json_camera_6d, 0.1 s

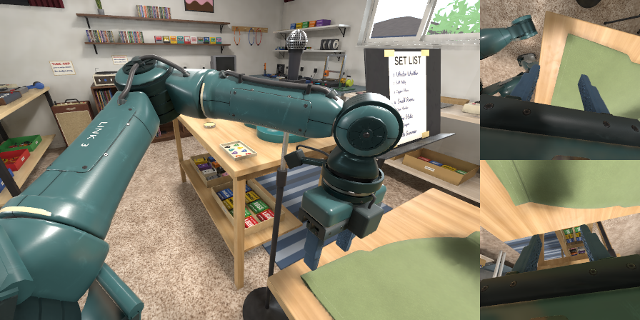R 520 87 399, -20 61 76, -89 22 -40, 62. L 140 144 333, 0 88 47, 89 -22 41, 62. Base. Head 35 28. Camera 1205, 0 -88 -47
{"right": {"position": [0.520, 0.087, 0.399], "rotation": [0.414, 0.759, -0.502, -0.888, 0.218, -0.404], "gripper": 0.062}, "left": {"position": [0.140, 0.144, 0.333], "rotation": [-0.465, -0.416, 0.781, 0.885, -0.217, 0.411], "gripper": 0.062}, "base": [0.000, 0.000, 0.000], "head": [0.612, 0.489]}

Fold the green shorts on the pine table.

{"right": {"position": [0.521, 0.088, 0.402], "rotation": [0.414, 0.758, -0.505, -0.888, 0.215, -0.406], "gripper": 0.062}, "left": {"position": [0.141, 0.144, 0.335], "rotation": [-0.465, -0.414, 0.782, 0.885, -0.214, 0.413], "gripper": 0.062}, "base": [0.040, 0.002, 0.000], "head": [0.612, 0.490]}
